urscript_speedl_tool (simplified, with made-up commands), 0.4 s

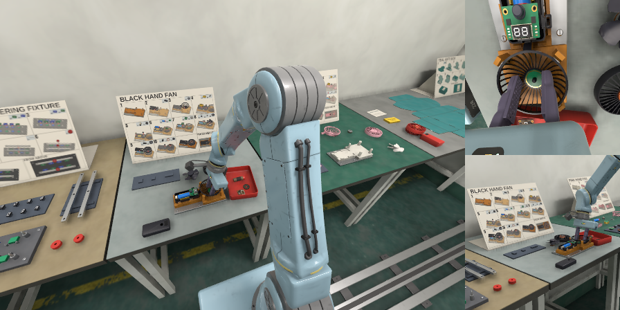R -89 543 442, -31 94 -14, -42 0 91, 29. Base. Camera 584, 0 66 75, 100 0 0

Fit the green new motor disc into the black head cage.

speedl(in_tool([0.021, 0.009, -0.049, 0.00, -0.01, 0.00]), a=5)
rq_move(142)
set_base([0.000, 0.000, 0.000])
